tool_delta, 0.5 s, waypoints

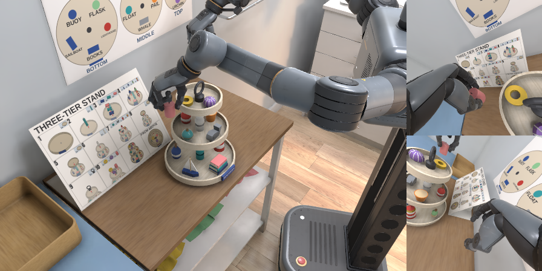R -10 666 1174, 0 100 0, -88 0 -47, 27, tips 17 16 123, 26 76 125, 6 44 74, -13 40 66. L -96 645 831, 0 100 1, 100 0 -10, 24, tips 17 -26 124, 25 -65 125, 6 -68 124, -14 -43 57. Base. Camera 970, 0 68 74, 100 0 0

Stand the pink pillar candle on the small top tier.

R500500500500500500499t499500500i500500500m500500500r500500499 L585546428500500532485t501489498i500506499m500505499r500500500 B500500500
